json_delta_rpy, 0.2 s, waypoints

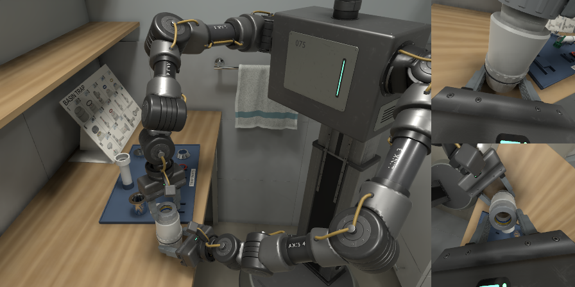R 583 -68 136, 0 0 -100, 100 1 0, 55. L 581 -64 18, 37 -86 -35, -92 -39 0, 65. Base. Camera 815 502 729, -48 -69 -54, -81 58 -2

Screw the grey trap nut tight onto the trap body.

{"right": {"position": {"x": 1.3, "y": 0.1, "z": -0.2}, "rotation": {"roll": 0.0, "pitch": 0.0, "yaw": -26.6}, "grip": 0.41}, "left": {"position": {"x": -0.4, "y": -0.4, "z": -0.1}, "rotation": {"roll": 0.1, "pitch": 0.0, "yaw": 0.0}, "grip": 0.50}}
